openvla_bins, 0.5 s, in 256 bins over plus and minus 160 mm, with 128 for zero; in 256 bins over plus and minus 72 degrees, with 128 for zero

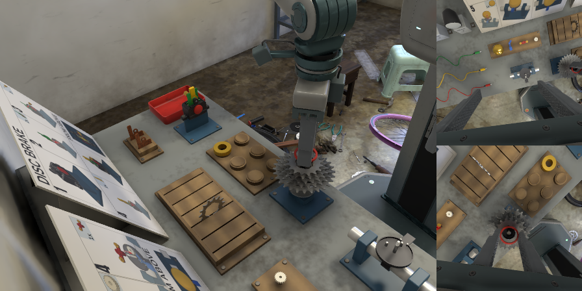R 164 9 659, 8 74 66, 32 -65 69, 41. L 275 31 338, 8 75 66, -50 -54 68, 128. Base. Camera 1430, -8 -75 -66

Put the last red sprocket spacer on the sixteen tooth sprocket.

128 129 129 128 128 128 66 128 128 128 128 128 128 255 128 128 128
